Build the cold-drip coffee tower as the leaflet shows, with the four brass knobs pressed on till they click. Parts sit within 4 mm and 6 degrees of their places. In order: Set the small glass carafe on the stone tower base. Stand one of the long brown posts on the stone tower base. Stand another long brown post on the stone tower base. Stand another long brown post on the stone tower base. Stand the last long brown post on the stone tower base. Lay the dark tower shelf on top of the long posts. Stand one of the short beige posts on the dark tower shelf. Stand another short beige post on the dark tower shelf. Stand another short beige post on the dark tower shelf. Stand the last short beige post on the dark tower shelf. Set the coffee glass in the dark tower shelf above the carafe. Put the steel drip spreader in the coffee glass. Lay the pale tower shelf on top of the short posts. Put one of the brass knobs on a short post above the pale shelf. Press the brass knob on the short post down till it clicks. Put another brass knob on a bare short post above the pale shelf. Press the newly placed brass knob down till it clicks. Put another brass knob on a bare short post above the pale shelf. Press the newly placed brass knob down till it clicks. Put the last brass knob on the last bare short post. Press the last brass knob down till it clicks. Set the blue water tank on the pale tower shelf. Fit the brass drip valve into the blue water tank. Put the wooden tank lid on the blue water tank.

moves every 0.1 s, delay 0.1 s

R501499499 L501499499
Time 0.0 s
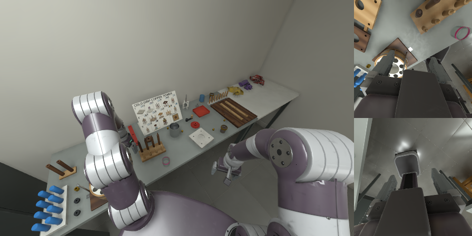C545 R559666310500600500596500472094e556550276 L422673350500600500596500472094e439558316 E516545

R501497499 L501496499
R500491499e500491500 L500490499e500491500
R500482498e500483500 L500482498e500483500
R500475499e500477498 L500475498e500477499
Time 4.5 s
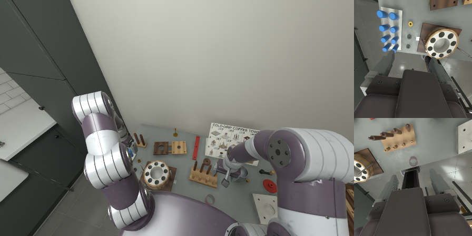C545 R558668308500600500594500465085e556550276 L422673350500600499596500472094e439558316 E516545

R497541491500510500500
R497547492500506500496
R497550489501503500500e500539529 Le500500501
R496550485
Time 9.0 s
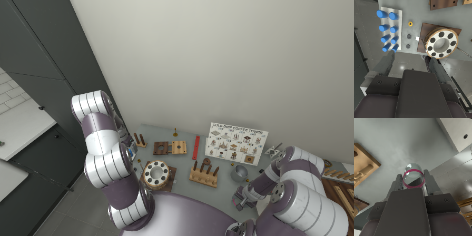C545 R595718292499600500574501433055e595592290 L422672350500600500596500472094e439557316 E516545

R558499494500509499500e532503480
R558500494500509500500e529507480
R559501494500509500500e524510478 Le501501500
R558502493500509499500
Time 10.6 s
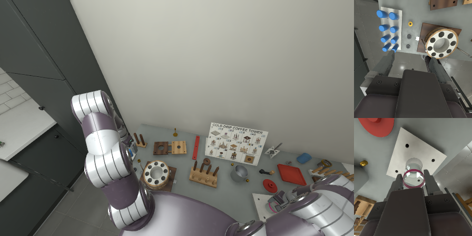C545 R646722286500600500552500415055e618603273 L422672350500600500596500472094e439557316 E516545

R506510499
R504509500
R501508500
R499509499
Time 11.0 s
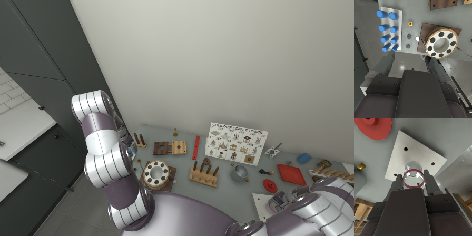C545 R648725287499600500552500415055e619607273 L422672350500600500596500472094e439557316 E516545

R499507499
hold
hold
hold
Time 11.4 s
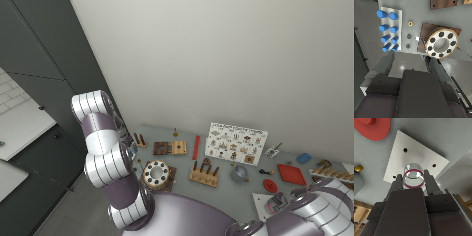C545 R648728287500600500552500415055e620610274 L422672350500600500596500472094e439557316 E516545

E498500
E484503
E458509
E424516
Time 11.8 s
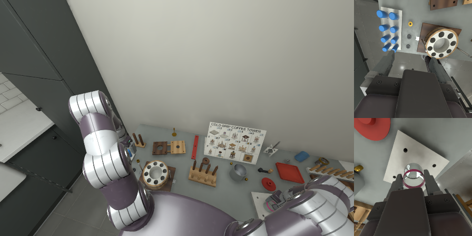C545 R647728291500600500555500416055e619610277 L419672348500600500597500475094e436557314 E515545

E391523
E366528
E353530
R500500499 E353530
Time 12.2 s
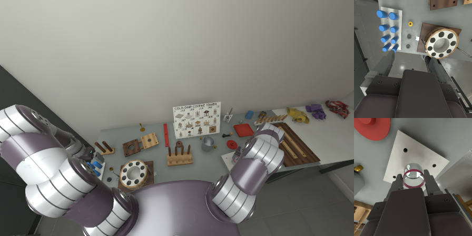C551 R605726350500600500586500448055e586608325 L375670303500600500598500519094e406555280 E489550

E366527
E391523
E425516
hold
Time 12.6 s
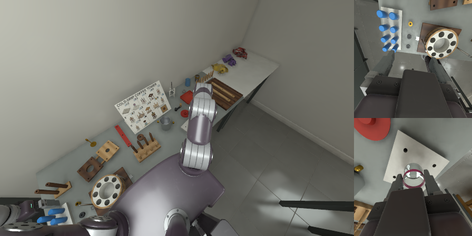C557 R528724389500600500600500500055e524606358 L356668229500600500574500567094e393553226 E458557

hold
hold
hold
hold
